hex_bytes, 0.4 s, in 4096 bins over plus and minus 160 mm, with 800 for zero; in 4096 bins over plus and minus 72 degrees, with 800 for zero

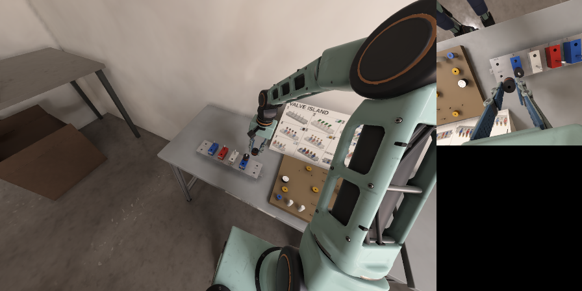R 183 561 442, 1 100 -1, -88 1 48, 30. Base. Head 24 50. Camera 693, 0 77 64, 100 0 0

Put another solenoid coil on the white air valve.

868C20816800800800D9C800800800800800
